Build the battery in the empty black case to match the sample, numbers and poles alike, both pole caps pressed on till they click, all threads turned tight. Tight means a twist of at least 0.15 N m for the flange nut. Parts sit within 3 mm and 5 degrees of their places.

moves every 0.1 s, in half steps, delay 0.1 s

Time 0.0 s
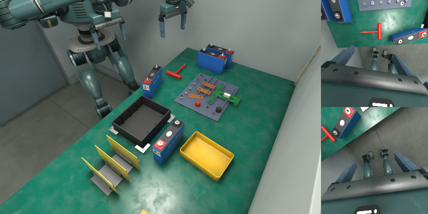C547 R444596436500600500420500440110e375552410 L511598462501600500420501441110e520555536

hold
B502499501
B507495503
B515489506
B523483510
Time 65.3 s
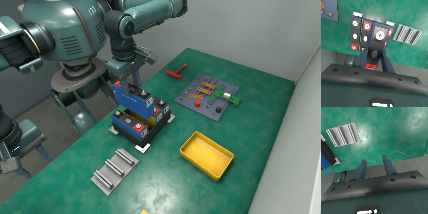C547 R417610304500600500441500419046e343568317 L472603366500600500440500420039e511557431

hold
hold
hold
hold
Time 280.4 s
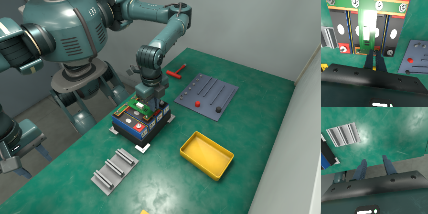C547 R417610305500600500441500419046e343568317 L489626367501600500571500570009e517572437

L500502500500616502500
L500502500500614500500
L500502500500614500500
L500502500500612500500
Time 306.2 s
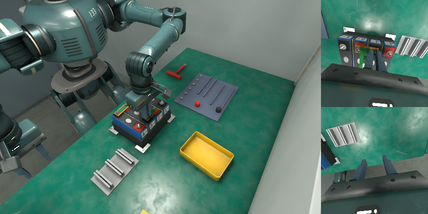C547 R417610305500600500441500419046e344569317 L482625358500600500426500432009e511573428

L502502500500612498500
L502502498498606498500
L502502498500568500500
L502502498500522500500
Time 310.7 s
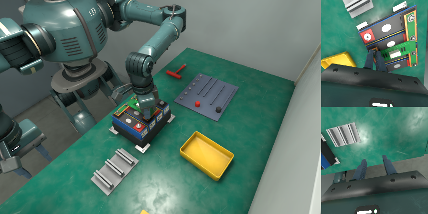C547 R417610305500600500441500419046e344569317 L483626358501600499476501597009e511571428

L500500500500614500500
L500500500500614500500
L500500500500614500500
L500500500500612500500
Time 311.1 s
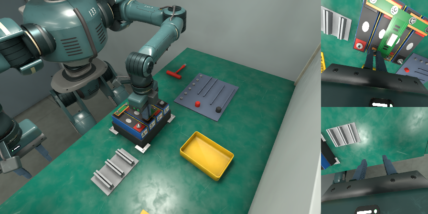C547 R417610305500600500441500419046e344569317 L483626358501600499556500583009e511572428

L500500502500614500500
L500500502500614500500
L500500502500614500500
L500500502500612500500
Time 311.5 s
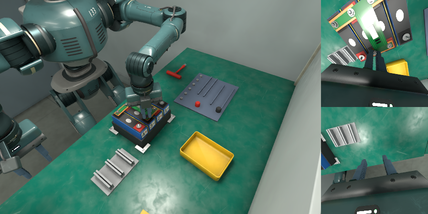C547 R417610305500600500441500419046e344569317 L482626358500600499599500511009e511572428

L502500502500614500500
L502500502500614500500
L502500502500614500500
L502500502500612500500
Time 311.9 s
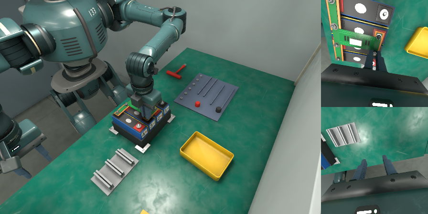C547 R417610305500600500441500419046e343569317 L482626358500600499579500439009e511573428

L502500502500614500500
L502500502500612498500
L502500500500614498500
L502500500500614500500
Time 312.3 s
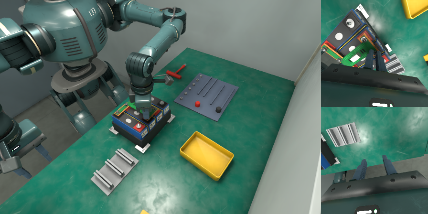C547 R417610305500600500441500419046e344569317 L482626358500600500494500400009e511573428

L502500500500614500500
L502500500500612500500
L502500500500614500500
L502500500498614500500
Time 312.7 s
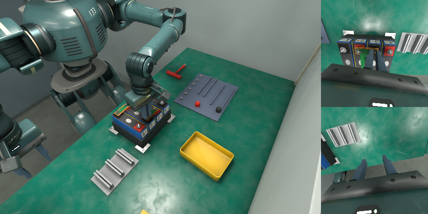C547 R417610305500600500441500419046e344569317 L482626358500600500420500440009e511573428

L502500500498614498500
L502500498500588498500
L502500498500542500500
hold
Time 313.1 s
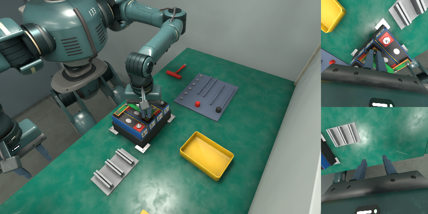C547 R417610305500600500441500419046e344569317 L482626358501600500401501515009e511573428

hold
L502500498500500498510
L502500498500500498507
L500500500
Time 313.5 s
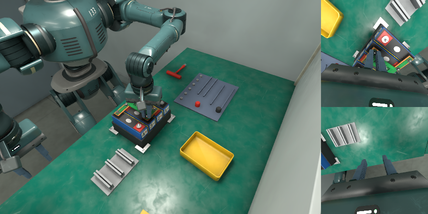C547 R417610305500600500441500419046e344569317 L482626358500600500402500520009e511573428

hold
L498500500500492500500
L500500500500452502500
L500500500500408502500
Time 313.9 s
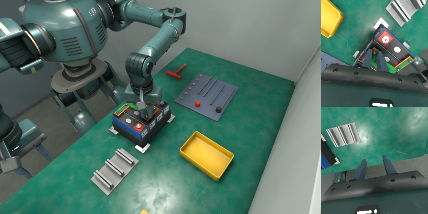C547 R417610305500600500441500419046e344569317 L483626358501600500402501518016e511573428

L500500500500388500500
L500500500500386500500
L500500500500386500500
L500500500500384500500e500494500
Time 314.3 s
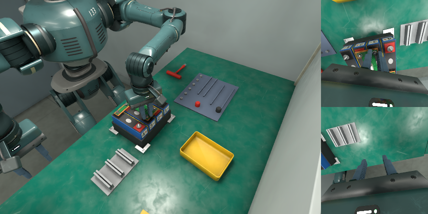C547 R417610305500600500441500419046e344569317 L483626358500600500417500444016e511573428

L500500500500386500500
L500500500500386500500
L500500500500386500500
L500500500500386500500
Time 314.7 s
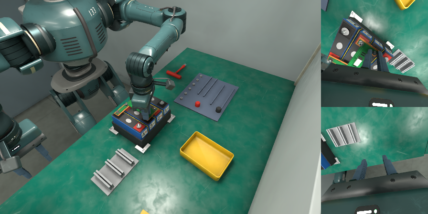C547 R417610305500600500441500419046e343569317 L483626358500600500490500400016e511572428

L500500500500386500500
L500500500500386500500
L500500500500388500500
L500500500500386500500
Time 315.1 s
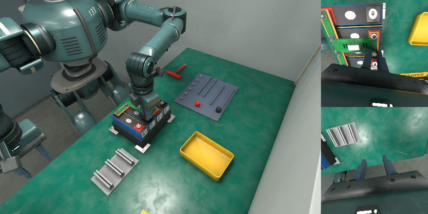C547 R417610305500600500441500419046e343569317 L483626358500600500561500421016e511572428

L500500500500386500500
L500500500500384500500
L500500500500386500500
L500500500500386500500e500494500
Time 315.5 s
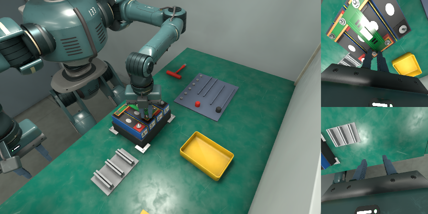C547 R417610305500600500441500419046e343569317 L482626358500600499600500507016e511572428

L500500500500386500500
L500500500500386500500
L500500500500388500500
L500500500500388500500
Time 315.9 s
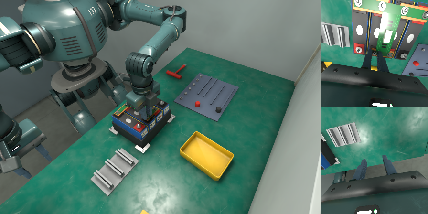C547 R417610305500600500441500419046e343568317 L482626358501600499558500581016e511571428

L500500500500388500500
L500500500500394500500
L500500500500434500500
L500500500500476500484
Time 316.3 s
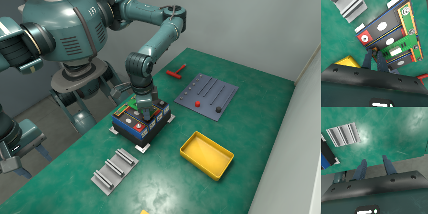C547 R417610305500600500441500419046e343568317 L483626358501600499478501598016e511571428

hold
hold
hold
L500500500500508500500
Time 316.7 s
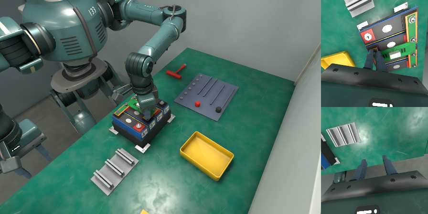C547 R417610305500600500441500419046e343568317 L483626358501600499468501595010e511571428

L500500500500548500500
L500500500500592500500
L500500500500610500500
L500500500500614500500
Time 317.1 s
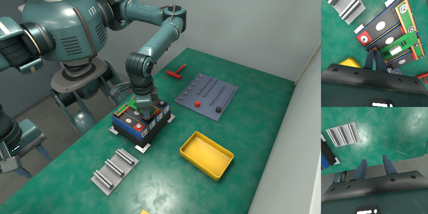C547 R417610305500600500441500419046e343568317 L483626358501600499504501600009e511571428

L500500500500614500500
L500500500500614500500
L500500500500614500500
L500500500500614500500
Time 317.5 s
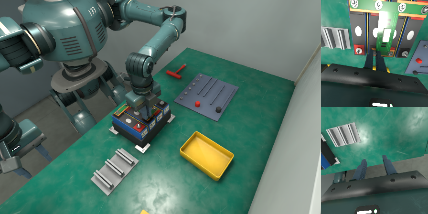C547 R417610305500600500441500419046e343568317 L483626358501600499579500561009e511572428

L500500502500616500500
L500500502500614500500
L500500502500614500500
L500500502500614500500
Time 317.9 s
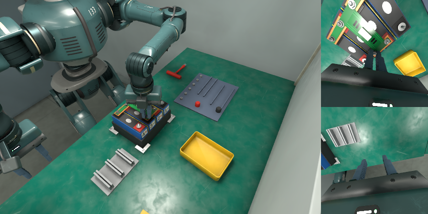C547 R417610305500600500441500419046e343568317 L482626358500600499599500489009e511572428

L502500502500614500500
L502500502500616500500
L502500502500614500500
L502500500500614500500
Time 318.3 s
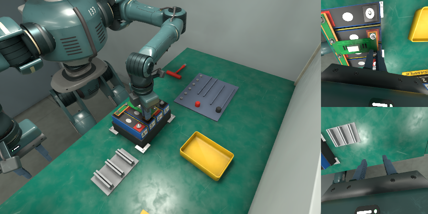C547 R417610305500600500441500419046e343568317 L482626358500600499546499411009e511573428

L502500500500614498500
L502500500500614498500
L502500500500614500500
L502500500500612500500
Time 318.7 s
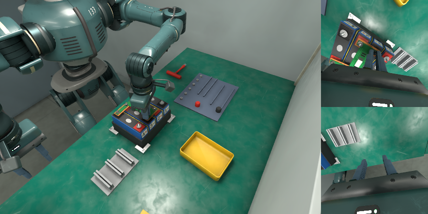C547 R417610305500600500441500419046e343568317 L482626358500600500461500408009e511573428

L502500500498614498500
L502500500498614498500
L502500500500614500500
L502500500500606500500
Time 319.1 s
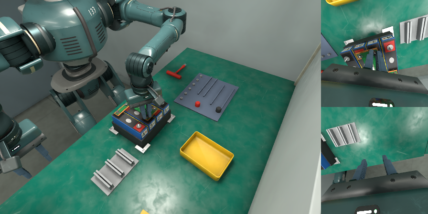C547 R417610305500600500441500419046e343568317 L482626358501600500405500470009e511573428

L502500498500564500500
L500500498500524500500
hold
hold
